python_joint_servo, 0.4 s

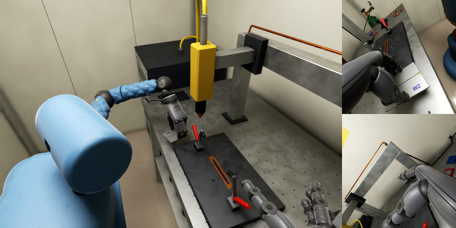R joints 73 66 -14 142 -113 63 -44, 474 -185 319, 38 92 -6, 92 -38 -12, 96, tips 17 -13 122, 29 106 123, 6 107 125, -18 107 121. L joints 78 80 -52 109 119 -78 -48, 465 347 43, 1 -2 -100, -24 97 -2, 55, tips 15 -13 124, 27 -82 125, 6 -86 125, -13 -42 57. Torso joints 211. Camera 233 -327 645, 24 78 -58, 94 -33 -5
right.servo_j([1.269, 1.151, -0.251, 2.476, -1.967, 1.105, -0.776])
right.gripper.move(0.096)
right.move_thumb(0.017, -0.013, 0.122)
right.move_index(0.029, 0.106, 0.123)
right.move_middle(0.006, 0.107, 0.125)
right.move_ring(-0.018, 0.107, 0.121)
left.servo_j([1.358, 1.391, -0.899, 1.898, 2.068, -1.369, -0.839])
left.gripper.move(0.055)
left.move_thumb(0.015, -0.013, 0.124)
left.move_index(0.027, -0.082, 0.125)
left.move_middle(0.006, -0.086, 0.125)
left.move_ring(-0.013, -0.042, 0.057)
torso.move(0.211)

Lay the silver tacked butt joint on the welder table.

right.servo_j([1.272, 1.152, -0.249, 2.476, -1.964, 1.106, -0.776])
left.servo_j([1.415, 1.267, -0.981, 1.595, 2.093, -1.593, -1.215])
left.gripper.move(0.040)
left.move_thumb(0.020, -0.048, 0.115)
left.move_index(0.026, -0.067, 0.123)
left.move_middle(0.006, -0.066, 0.121)
